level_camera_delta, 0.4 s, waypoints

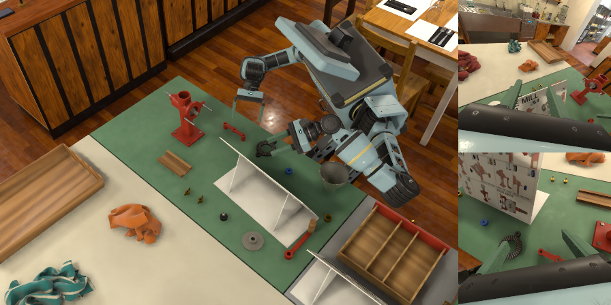R 75 1350 1339, -15 71 -68, -99 -9 13, 106. L 151 1134 986, -91 40 -12, -14 -2 99, 50. Base. Camera 1501, 0 76 65, 100 0 0

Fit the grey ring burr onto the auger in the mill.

R597594448508475490500 L500500500 B500500500
